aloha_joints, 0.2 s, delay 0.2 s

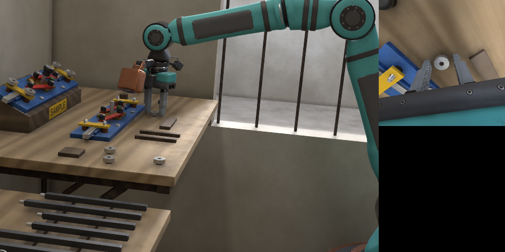R joints -5 16 89 0 75 -68, 814 62 19, 0 0 -100, -95 30 0, 42. Camera 250 1839 447, 24 -94 -24, -96 -26 7
[-0.082, 0.287, 1.550, 0.001, 1.302, -1.181, 0.38]

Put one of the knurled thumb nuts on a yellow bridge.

[-0.082, 0.288, 1.556, 0.000, 1.296, -1.181, 0.00]
